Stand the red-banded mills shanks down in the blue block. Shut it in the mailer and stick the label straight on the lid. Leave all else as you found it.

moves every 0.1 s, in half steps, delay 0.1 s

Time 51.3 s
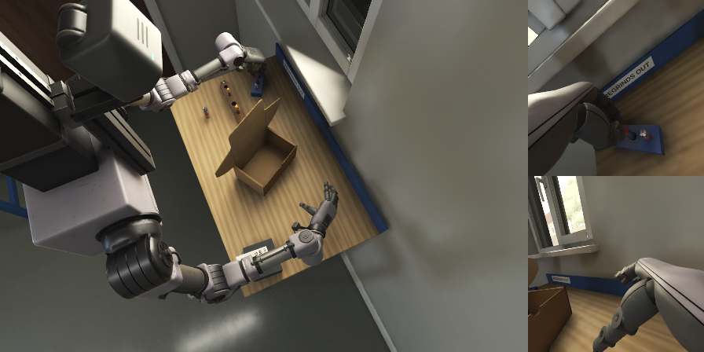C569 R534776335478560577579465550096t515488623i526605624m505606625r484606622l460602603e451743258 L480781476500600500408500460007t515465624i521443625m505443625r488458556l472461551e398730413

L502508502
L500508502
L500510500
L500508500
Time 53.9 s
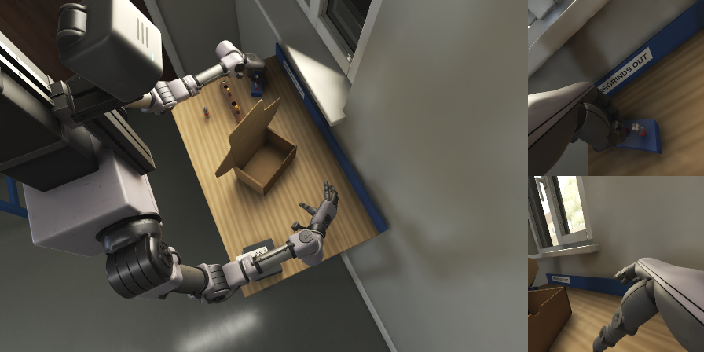C569 R534776335478560577579465550096t515488623i526605624m505606625r484606622l460602603e451743258 L480790476502600502409503459012t514468624i522441625m505441625r488457555l472460551e399731411

L500500500t501510500i501490500m500489500r500501505l500501504
Lt501511500i501488500m500488500r500501505l500501504
Lr500501505l500501505
Lt500503500r500501505l500501504
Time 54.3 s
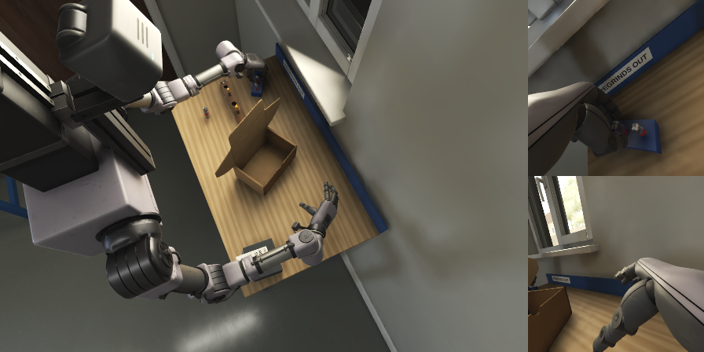C569 R534776335478560577579465550096t515488623i526605624m505606625r484606622l460602603e451743258 L480790476502600502409503459036t515479624i523428625m505428625r488458561l473461555e399731411

Lr500502504l500501503
Lr500501503l500501502
L500498500
L500488500
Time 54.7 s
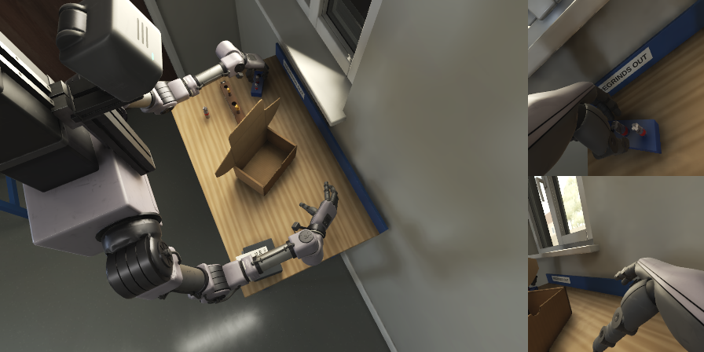C569 R534776335478560577579465550096t515488623i526605624m505606625r484606622l460602603e451743258 L480790476502600502409503459040t515481624i523426625m505426625r489460566l473463559e399731411

L496476498
L481466487500492500500
L460464470498484500500
L435476452498474500500
